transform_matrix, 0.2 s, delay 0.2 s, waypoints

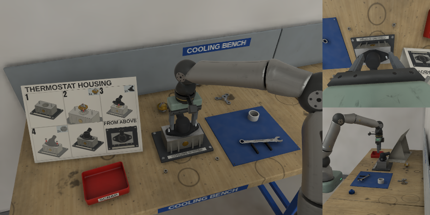R 475 234 1002, 0 1 -100, -2 100 1, 73. Camera -142 477 1657, 73 -19 -66, -26 -96 -1
matrix: -1.000 -0.018 -0.004 0.475 -0.018 1.000 0.009 0.234 0.003 0.009 -1.000 1.002; gripper: 0.073

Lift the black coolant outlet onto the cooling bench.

matrix: -0.998 -0.066 0.005 0.507 -0.066 0.998 0.003 0.226 -0.005 0.003 -1.000 0.999
